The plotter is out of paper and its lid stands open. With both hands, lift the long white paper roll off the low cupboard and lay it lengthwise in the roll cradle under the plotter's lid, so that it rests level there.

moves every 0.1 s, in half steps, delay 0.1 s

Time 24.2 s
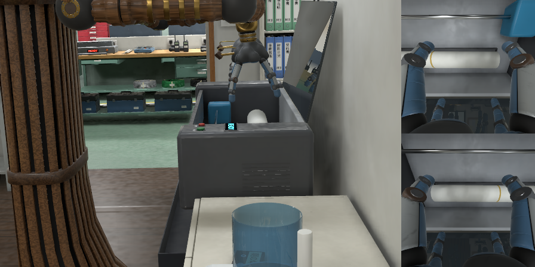C512 R548581770508600499575494566195t500390679i610500679m500610679r390500679e526503667 L553581847509600499434506575195t500610679i610500679m500390679r391500679e458517902

hold
R497498497
Re501492504
R496498495 L496496495
R496498493 L496496493
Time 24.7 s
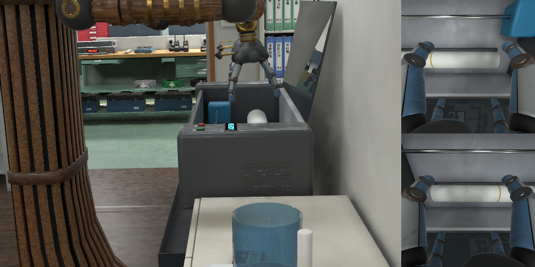C512 R548581770508600499575494566195t500390679i610500679m500610679r390500679e526502667 L553581847509600499434506575195t500610679i610500679m500390679r391500679e458517902

L498498494
hold
hold
hold
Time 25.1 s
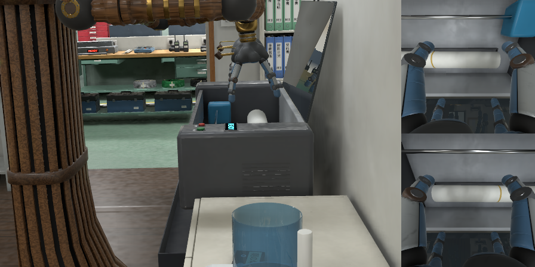C512 R548581769508600499575494566195t500390679i610500679m500610679r390500679e526502667 L553581847509600499434506575195t500610679i610500679m500390679r391500679e458517902

hold
hold
hold
hold
